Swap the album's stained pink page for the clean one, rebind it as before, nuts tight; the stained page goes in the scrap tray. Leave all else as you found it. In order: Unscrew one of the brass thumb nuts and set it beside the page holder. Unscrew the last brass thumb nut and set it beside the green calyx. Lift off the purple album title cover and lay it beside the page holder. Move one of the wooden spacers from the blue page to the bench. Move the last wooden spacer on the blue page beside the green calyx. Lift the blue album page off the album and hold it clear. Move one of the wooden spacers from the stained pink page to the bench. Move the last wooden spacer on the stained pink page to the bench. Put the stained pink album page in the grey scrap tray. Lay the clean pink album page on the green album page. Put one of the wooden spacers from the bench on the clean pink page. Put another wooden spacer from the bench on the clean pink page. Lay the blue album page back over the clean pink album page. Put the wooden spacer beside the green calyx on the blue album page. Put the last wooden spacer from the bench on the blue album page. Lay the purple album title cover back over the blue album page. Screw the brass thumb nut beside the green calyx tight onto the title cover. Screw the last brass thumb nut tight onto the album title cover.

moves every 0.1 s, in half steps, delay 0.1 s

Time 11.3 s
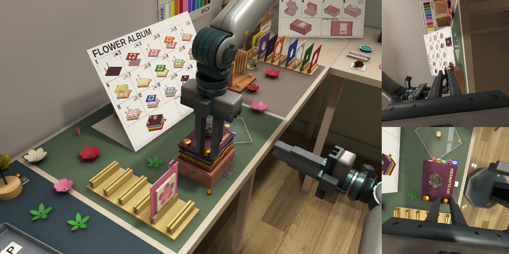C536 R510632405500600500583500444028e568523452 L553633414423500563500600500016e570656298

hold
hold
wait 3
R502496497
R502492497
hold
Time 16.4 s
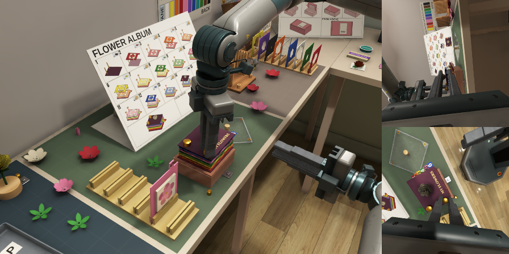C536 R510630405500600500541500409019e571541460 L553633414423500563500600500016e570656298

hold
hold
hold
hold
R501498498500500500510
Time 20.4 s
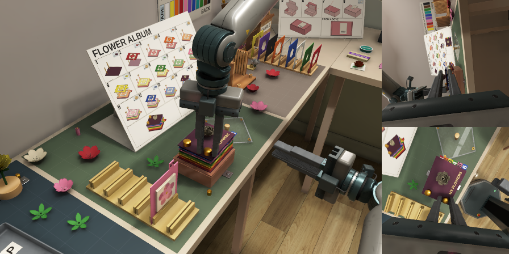C536 R510631405500600500594500465026e568525454 L553634414423500563500600500016e570656298

R501498498500530500500
hold
hold
R501498498
R501498498500500500489
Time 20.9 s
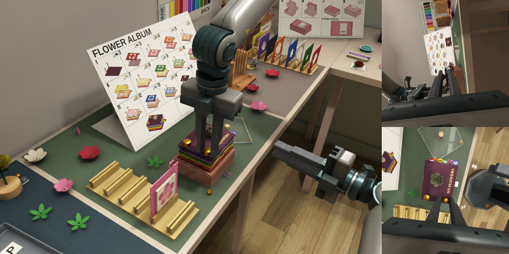C536 R510631405500600500585500448026e568523453 L553633414423500563500600500016e570656298

hold
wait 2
R501498498502496501496
R501498498502478501500
R501498498500452500500
R501498498500418500500
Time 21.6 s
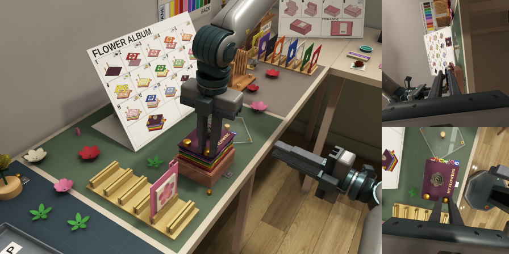C536 R510631405500600500588500453019e568523453 L553633414423500563500600500016e570656298

R501498498500390500500
R501498498499370502500
R501498498499362502500e505522512
R501498498499360502500
R501498498499360502500
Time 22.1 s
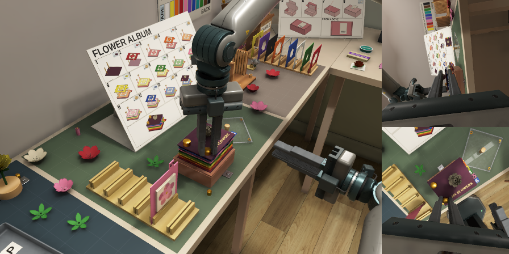C536 R510630405500600499592500539019e569528455 L553633414423500563500600500016e570656298

R501498498500360500500
R501498498499358502500
R501498498499358502500e504522509
R502498497499358502500
R502498497499358502500
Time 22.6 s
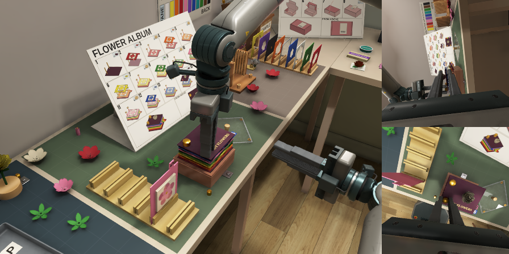C536 R510630405500600500518500598019e570532457 L553634414423500563500600500016e570656298

R502498497500360500500e501516505
R502498497498360499500
R502498497498360499500
R502498497498358499500e499514502
R502498497498358499500
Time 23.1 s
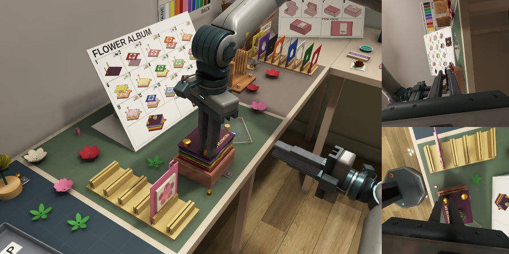C536 R510630405500600500428500569019e570535458 L553633414423500563500600500016e570656298

R502498497498358499500
R502498497498360499500
R502498497498360499500
R502498497498360499500e501512503
R502498497500358500500
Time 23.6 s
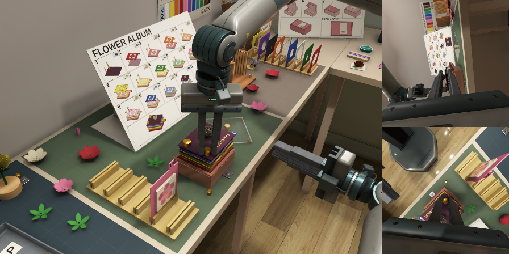C536 R510630405500600500401500487019e570537459 L553634414423500563500600500016e570656298

R502498497500358500500
R502498497500358500500
R502496497501360498500
R501496498501360498500e498504499
R501494498501360498500
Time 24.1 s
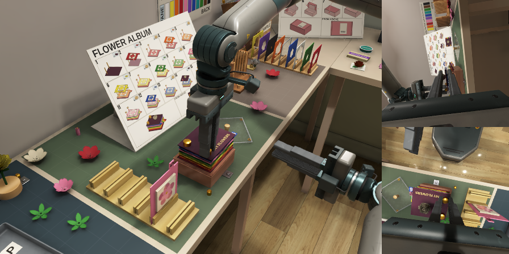C536 R510630405500600500457500410019e571539460 L553634414423500563500600500016e570656298

R501494498500358500500
R501494498500362500500
R501494498500380500500
R501496498500406500500
R501496498502442501500
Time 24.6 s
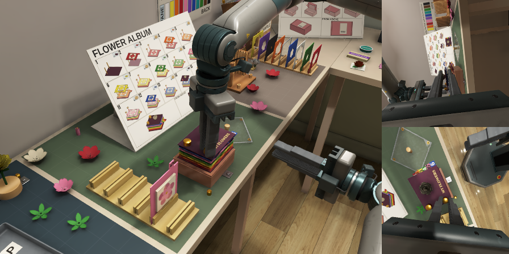C536 R510630405500600500546500411019e571541460 L553633414423500563500600500016e570656298

R501496498502470501500
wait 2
R501496498
hold
R501498498
R501500498
R501502498
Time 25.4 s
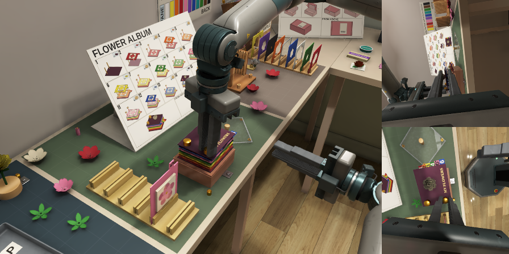C536 R510630405500600500562500422019e571541460 L553633414423500563500600500016e570656298

hold
R501498498500500500510
R501498498500500500507
hold
hold
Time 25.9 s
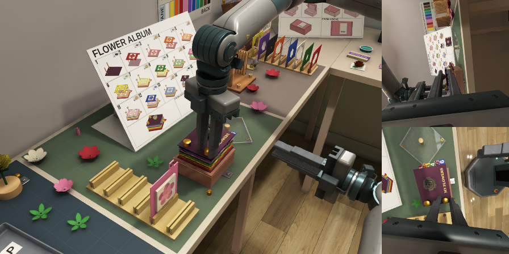C536 R510630405500600500562500422026e571541460 L553633414423500563500600500016e570656298

R502498497500512500500e496494495
R502498497500532500500
R501498498500564500500
R501498498500598500500
R501498498500622500500
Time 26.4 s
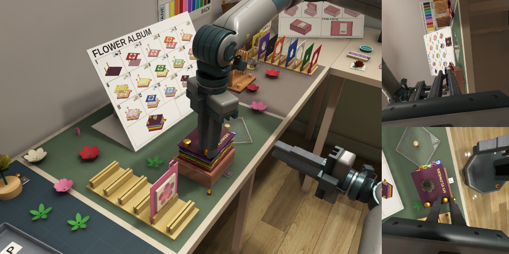C536 R510630405500600500545500411026e571540460 L553633414423500563500600500016e570656298

R501498498501636498500e496492495
R501498498501640498500
R501498498501640498500
R502498497500640500500
R502498497502640501500e498492496
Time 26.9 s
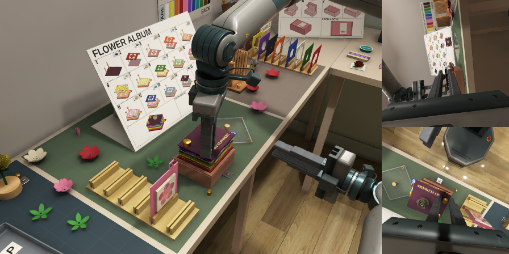C536 R510630405501600500463500407026e571539459 L553633414423500563500600500016e570656298

R501498498502642501500
R501498498500642500500
R501498498500642500500e498490496
R501498498500640500500
R501498498500640500500
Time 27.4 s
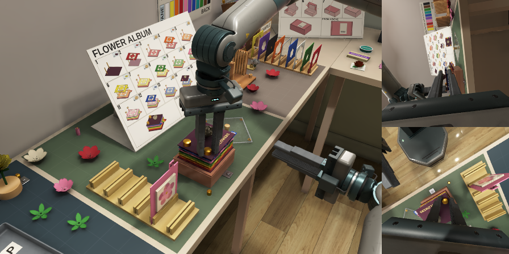C536 R510630405501600500402501480026e570538459 L553633414423500563500600500016e570656298

R502498497500640500500e498492496
R501500498500642500500
R501498498500642500500e497484494
R501498498500642500500
R501496498500640500500
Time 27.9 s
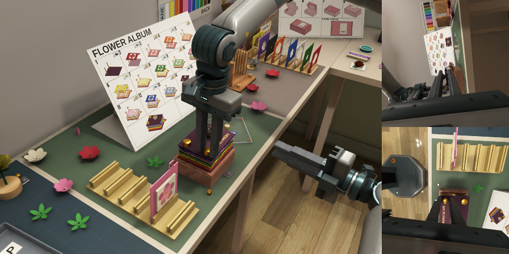C536 R510630405501600499430501571026e570535458 L553634414423500563500600500016e570656298

R502498497501640498500
R502498497500640500500
R499498497500642500500e497486494
R499498497500642500500
R501498498501642498500
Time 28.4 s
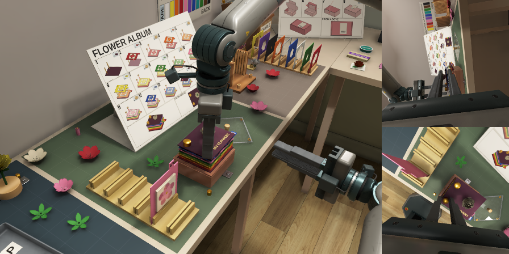C536 R510630405500600499520501598026e570532457 L553634414423500563500600500016e570656298

R501498498501640498500e494482490
R501498498501640498500
R501498498502640501500
R501498498502642501500e494478487
R501498498502642501500
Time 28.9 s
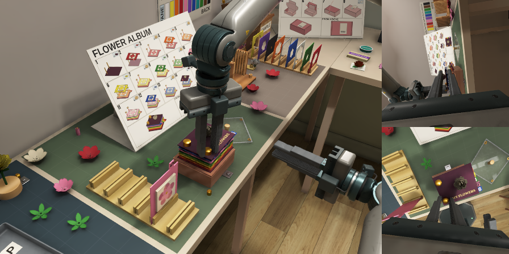C536 R510630405500600499593500537026e569528456 L553633414423500563500600500016e570656298

R501498498500630500500
R501498498500608500500
R501498498500576500500
R501498498500542500500
R501498498500518500500
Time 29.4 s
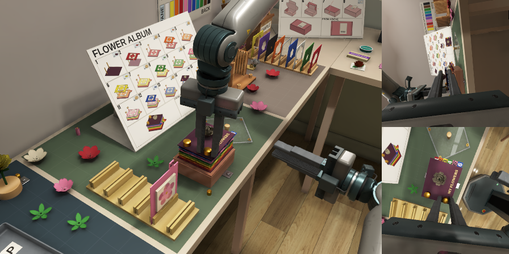C536 R510630405499600500588500452026e568524454 L553633414423500563500600500016e570656298

hold
hold
hold
R501498498500500500489
hold
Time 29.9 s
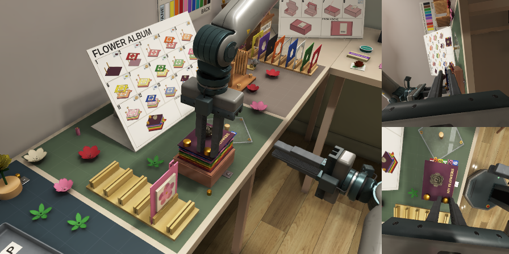C536 R510630405500600500585500448024e569524454 L553633414423500563500600500016e570656298

hold
hold
R501498498500488500500
R501498498500468500500e498504499
R501498498500436500500
R501498498500402500500
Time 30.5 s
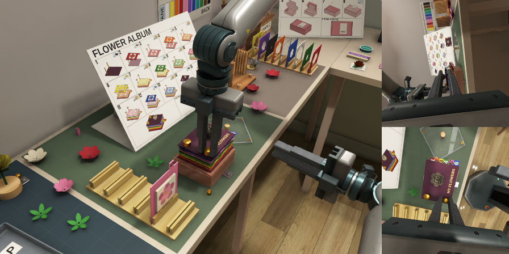C536 R510630405500600500588500453019e569524454 L553633414423500563500600500016e570656298

R501498498500378500500
R501498498500366500500
R501498498500362500500e500520507
R501498498500360500500
R501498498500358500500
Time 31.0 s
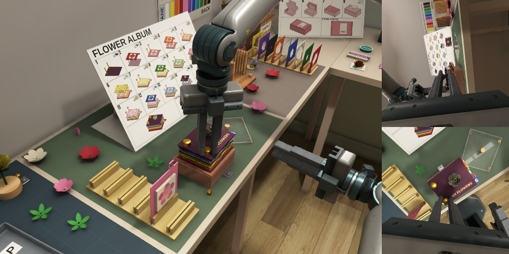C536 R510630405500600499595500530019e569528455 L553633414423500563500600500016e570656298

R501498498499358502500
R501498498500358500500
R501498498500360500500e501518505
R502498497500360500500
R502498497500360500500
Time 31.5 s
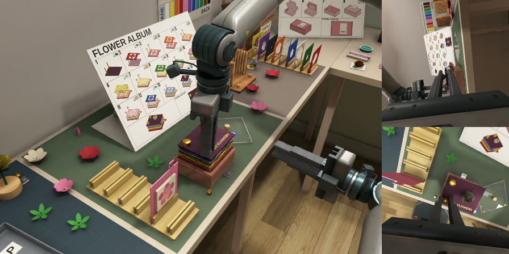C536 R510630405500600500518500598019e570532457 L553634414423500563500600500016e570656298

R502498497500358500500
R502498497498358499500e501516505
R501498498498358499500
R501498498498358499500
R502498497500360500500
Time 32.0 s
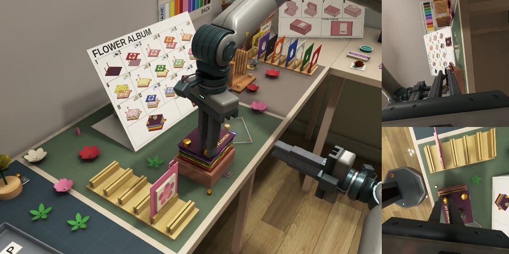C536 R510630405501600500435501576019e570535458 L553633414423500563500600500016e570656298

R502498497500360500500e501512503
R502498497500360500500
R502498497498358499500
R501498498498358499500
R501498498498358499500e501512503
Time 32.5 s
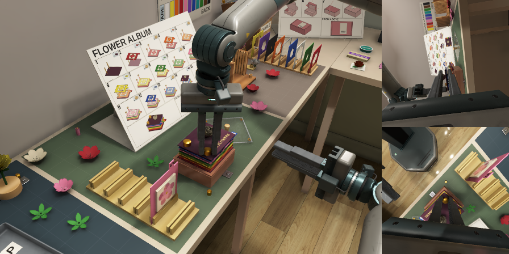C536 R510630405500600500401500487019e570537459 L553634414423500563500600500016e570656298

R501498498500360500500
R501498498500360500500
R501496498500360500500
R501496498500358500500e500504500
R501494498500358500500
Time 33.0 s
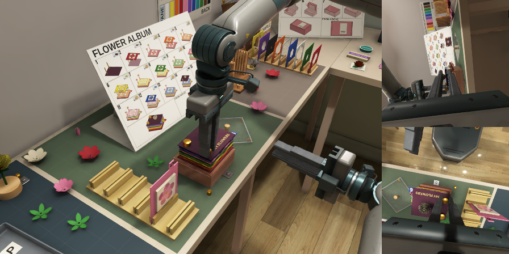C536 R510630405500600500456500410019e571539460 L553633414423500563500600500016e570656298

R502494497500358500500
R502494497500382500500
R502496497500424500500
hold
hold
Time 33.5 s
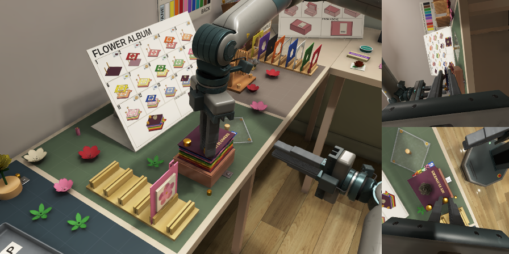C536 R510630405500600500541500409019e571540460 L553634414423500563500600500016e570656298

hold
hold
R501496498500478500500
R501496498500460500500
R501496498500460500500
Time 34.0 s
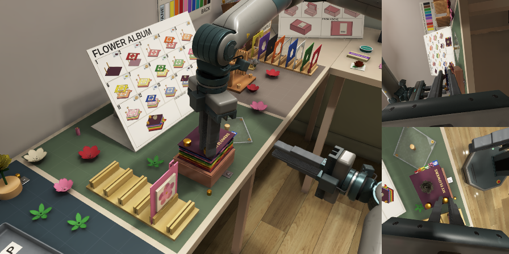C536 R510630405500600500554500416019e571541460 L553633414423500563500600500016e570656298

hold
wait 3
R501498498
R502500497
hold
R501500498502500501510
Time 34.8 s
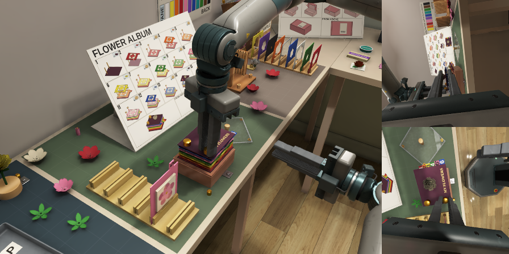C536 R510630405500600500562500422019e571541460 L553633414423500563500600500016e570656298

R501500498500500500507
R501500498500504500500
R501500498500522500500
R501498498500546500500e496492495
R501498498500582500500
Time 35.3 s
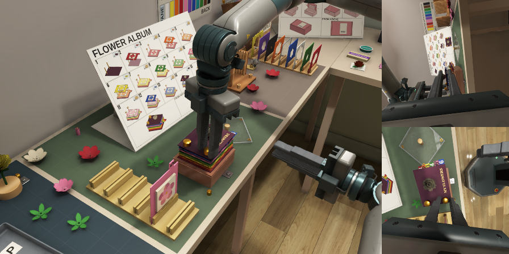C536 R510630405500600500560500420029e571541460 L553633414423500563500600500016e570656298

R501496498500610500500
R501498498500630500500
R501498498500638500500
R502498497500640500500e496494495
R502498497501640498500
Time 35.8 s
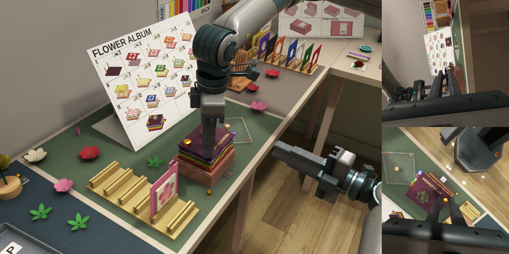C536 R510630405500600500481500402026e571540460 L553633414423500563500600500016e570656298

R502498497501640498500
R501498498500642500500e498492496
R501498498500642500500
R501498498500642500500
R501498498500640500500
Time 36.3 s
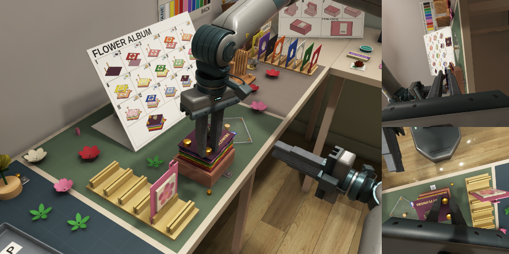C536 R510630405501600500412501453026e570538459 L553634414423500563500600500016e570656298

R501498498500640500500e499488497
R501498498500640500500
R501498498500642500500
R501498498501642498500
R501498498501642498500e495486493
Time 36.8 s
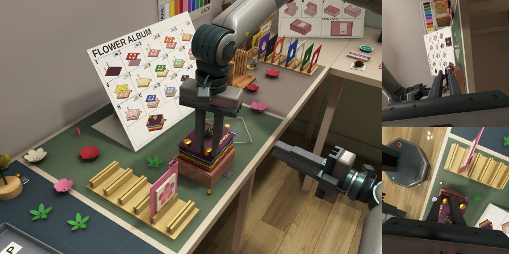C536 R510630405501600499417501556026e570536459 L553633414423500563500600500016e570656298

R501498498500640500500
R502498497502640501500
R502498497502640501500
R502498497500642500500
R499498497500642500500e497486494
